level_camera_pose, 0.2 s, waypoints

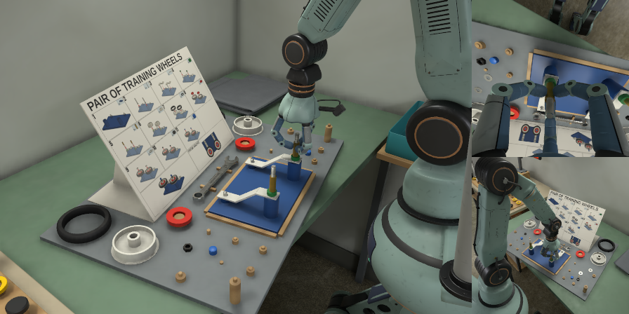R 149 534 891, 1 100 1, -67 1 -74, 12, tips 0 -15 132, 12 7 132, -12 7 132. Base. Camera 644, 0 53 85, 100 0 0
R537633473501600501433501426012t500500500i500500500m500500500 B500500500

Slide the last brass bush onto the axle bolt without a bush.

R537633473501600501433501426020t500495500i503501500m497502500
